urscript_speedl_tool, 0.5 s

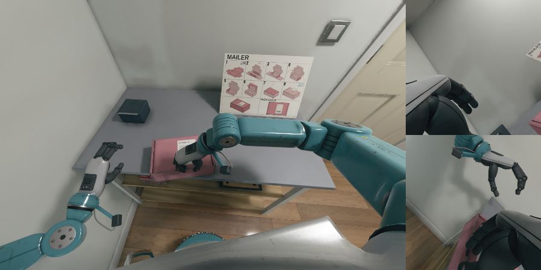R -47 478 227, 0 100 0, -100 0 3, 23, tips 15 28 124, 21 66 125, 4 66 126. L -275 422 244, 6 56 83, -4 83 -56, 50, tips 15 -14 124, 21 -79 125, 4 -80 125. Base. Camera 579, 0 78 62, 100 0 0

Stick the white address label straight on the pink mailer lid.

speedl(in_tool([-0.025, 0.003, 0.078, 0.00, 0.00, 0.00]), a=5) # right
rq_move(193) # right
set_thumb([0.000, 0.000, 0.000]) # right
set_index([0.000, 0.000, 0.000]) # right
set_middle([0.000, 0.000, 0.000]) # right
speedl(in_tool([0.000, 0.000, 0.000, 0.00, 0.00, 0.00]), a=5) # left
rq_move(121) # left
set_thumb([0.000, 0.000, 0.000]) # left
set_index([0.000, 0.000, 0.000]) # left
set_middle([0.000, 0.000, 0.000]) # left
set_base([0.000, 0.000, 0.000])
